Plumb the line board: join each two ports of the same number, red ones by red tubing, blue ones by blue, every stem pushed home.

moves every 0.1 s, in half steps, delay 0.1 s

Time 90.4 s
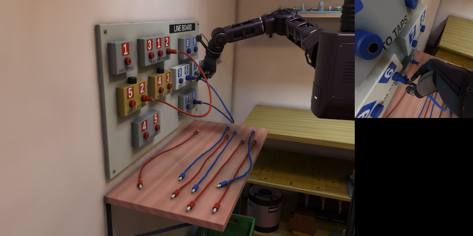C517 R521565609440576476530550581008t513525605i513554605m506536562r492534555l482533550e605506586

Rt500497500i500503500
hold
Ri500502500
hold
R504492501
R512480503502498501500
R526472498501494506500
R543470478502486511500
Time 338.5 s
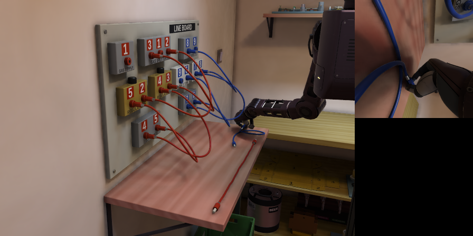C517 R581631639538573557417500555003t515528604i513549605m506538553r491536547l482535542e624580552

R499502497507500490500
R499502497512500482500
R498504496514500478500
R498504496514500478500
R497502498512500482500
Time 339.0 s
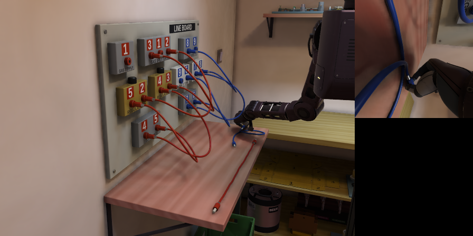C517 R581631639544565561417504555002t516528604i513549605m506538553r491536547l482535542e622582550

R497502498509500487500
R499502497506500492500
hold
R499500497t501526488
hold
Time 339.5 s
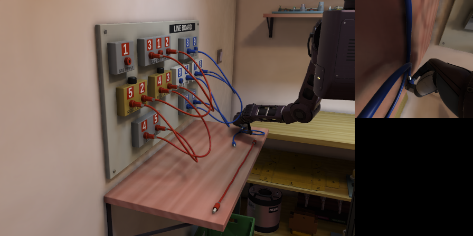C517 R581631639550556566417509556002t517529604i513549605m506538553r491536547l482535542e618583549

hold
R512482503502494497500
R526462508504486491500
R540436512508474481500
R540418512509462472500
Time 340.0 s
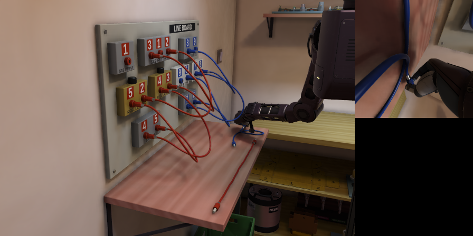C517 R584628640549554568415510552002t516529604i513549605m506538553r491536547l482535542e623582549

R526400508512454464500
R508392503511452462500
R493388500509452461500
R487386498510452459500
R482384498509452458500t500526489i505475488
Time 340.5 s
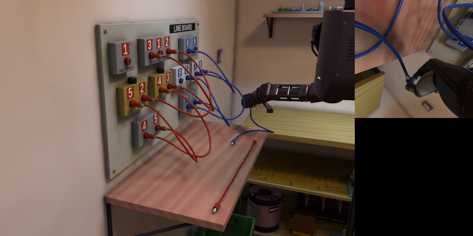C517 R589603643532535588408534519002t516529604i513549605m506538553r491536547l482535542e648564562

R477384495507454457500
R465388491507456457500e508394549
R456390487505458456500e492432533
R448396485504460457500e477460528
R438402481502462458500e461472529
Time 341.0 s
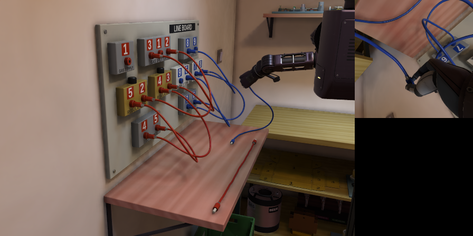C517 R581574642504523597426567487002t516529604i513550605m506538553r491536547l482535542e654537576

R427410476498464460500e442472536
R419416470495466461500
R413424469494468462500
R408432468490472465500
R405438470485476468500
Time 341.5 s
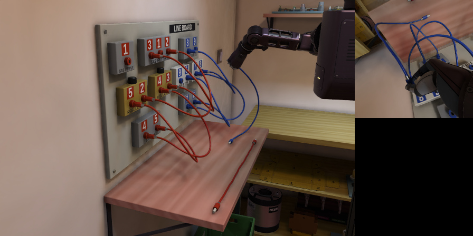C517 R562552635481528594462586467002t516529604i513550606m506538553r491536547l482535542e639525586

R400444474480478472500
R401450482477480477500e387392500
R409458492476484482500e390390482
R426468504482490491500e403416476
R445480507488494497500e423452478
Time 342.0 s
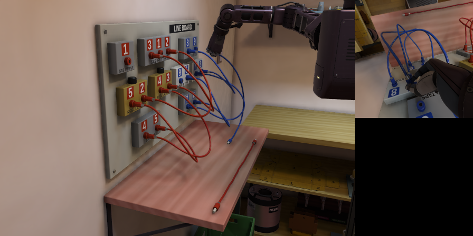C517 R537539630473549583491584447002t516529604i513550606m506538553r491536547l482535542e611498588

R471492505
Rt499525488i505474487
hold
R503498495500500500500
hold
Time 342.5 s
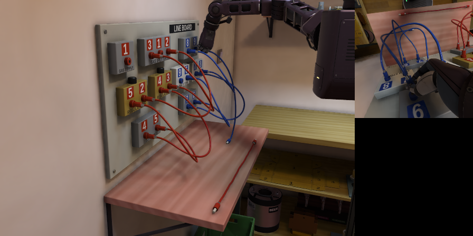C517 R529537632471554579494581442002t514529604i513550606m506538553r491536547l482535542e601492585

hold
Rt504525489
hold
hold
hold
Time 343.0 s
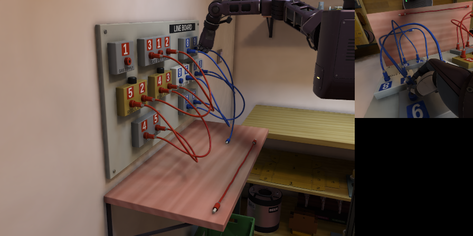C517 R529537631472555579494581442002t512529604i514550606m506538553r491536547l482535542e601492585

hold
hold
hold
hold
R501500498499510494500
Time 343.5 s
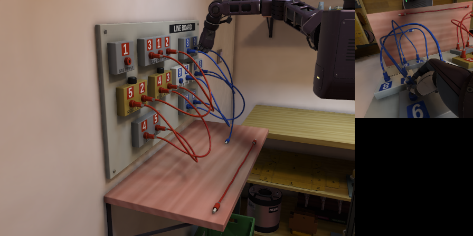C517 R529537631472555579494581442002t513529604i514550606m506538553r491536547l482535542e601492585

R501500498495522489500t505525488e462478482
R498498499495526489500
R497496501497522491500e455478477
R500498500497512493500
hold
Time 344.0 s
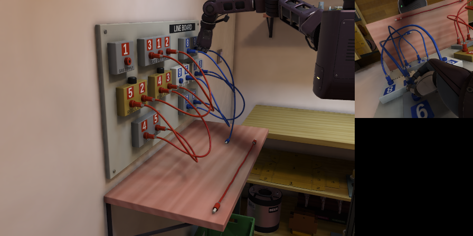C517 R529537632488559580490580440002t514529604i514550606m506538553r491536547l482535542e593488582

hold
hold
hold
hold
R503498495
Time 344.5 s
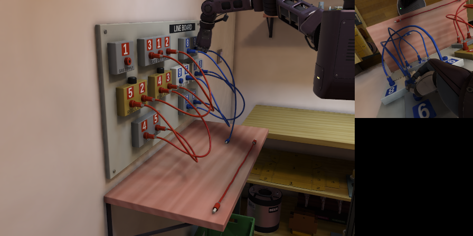C517 R529537632490559580490579440002t515529604i514550606m506538553r491536547l482535542e591487581

hold
hold
hold
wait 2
R498498499
R494498501
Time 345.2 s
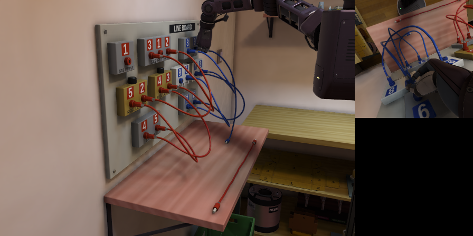C517 R530537632490559580490579440002t515529604i513550606m506538553r491536547l482535542e592487581

R492498502e481498492
R490498501e477496492
R490496501
R490498501
R490498501
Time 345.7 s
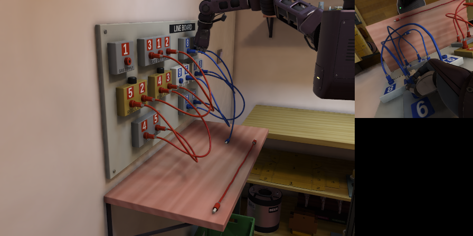C517 R527537633490559580490579440002t516529604i513550606m506538553r491536547l482535542e588486579

R490496501
R499500497
R502500497t500523489
hold
hold
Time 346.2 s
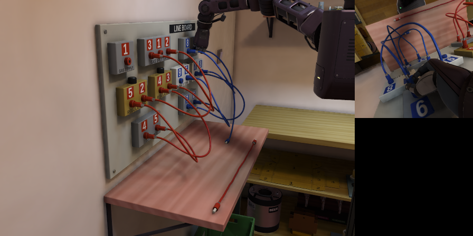C517 R527537633490559580490579440002t517530604i513550606m506538553r491536547l482535542e587487579

hold
R499498497
R499496497
R498492496501502498500
R495490497
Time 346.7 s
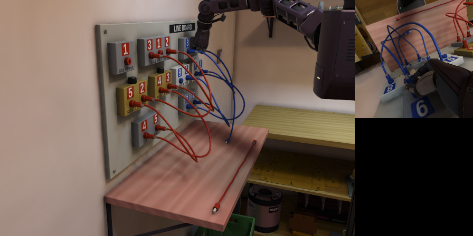C517 R527537634490559580490579440002t517530604i513550606m506538553r491536547l482535542e587487579

R489492498
R487494501
R487496501
hold
hold
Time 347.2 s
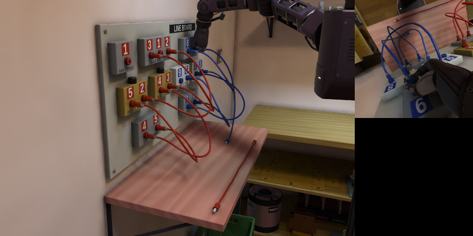C517 R526536634491559580491580440001t516530604i514551606m506538553r491536547l482535542e584487578

hold
R497498498501500503500
hold
hold
R501498498511502517500t500512496i502485495
